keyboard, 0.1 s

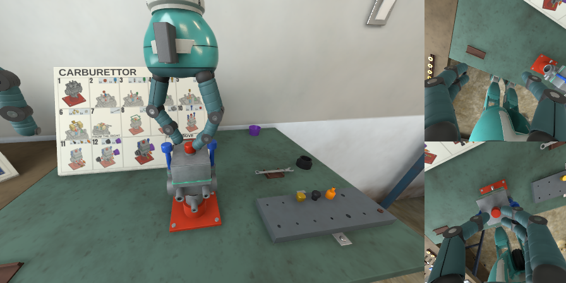R -38 100 201, 0 100 0, 99 0 -17, 19, tips 0 -18 145, 12 18 146, -12 18 146. L -275 63 132, 1 100 1, 87 -1 49, 95, tips 0 56 146, 12 -55 147, -12 -56 147. Base. Head -9 29. Camera 284, 0 48 88, 100 0 0

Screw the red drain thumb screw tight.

R> q13
